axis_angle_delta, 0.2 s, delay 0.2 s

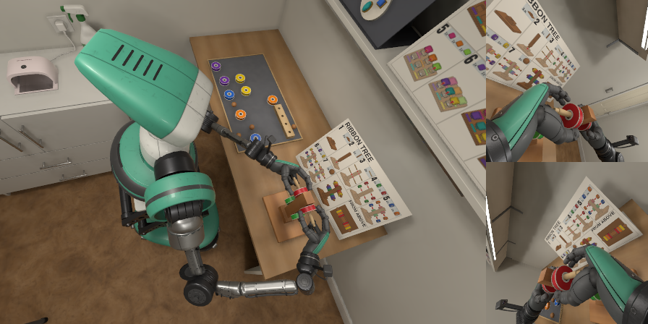R 460 -340 1031, 1 100 2, 98 -1 -21, 58, tips 15 9 124, 24 82 125, 6 82 125, -10 42 57, -22 41 52. L 460 -256 1029, 0 -100 5, -98 1 18, 58, tips 14 -9 124, 24 -83 125, 6 -82 125, -10 -42 57, -22 -41 51. Base. Camera 92 -413 1783, 24 37 -90, 94 -30 13

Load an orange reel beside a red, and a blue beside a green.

right position: -0.1 -1.6 -0.1; gripper: 6.1; thumb: 0.0 -0.1 0.0; index: 0.0 0.2 0.0; middle: 0.0 0.3 0.0; ring: 0.0 -0.1 0.7; little: 0.1 -0.2 0.5
left position: 0.0 1.4 -0.1; gripper: 6.1; thumb: 0.1 0.1 0.0; index: 0.0 -0.2 0.0; middle: 0.0 -0.2 0.0; ring: 0.0 0.1 0.7; little: 0.1 0.1 0.6
base: 0.0 0.0 0.0
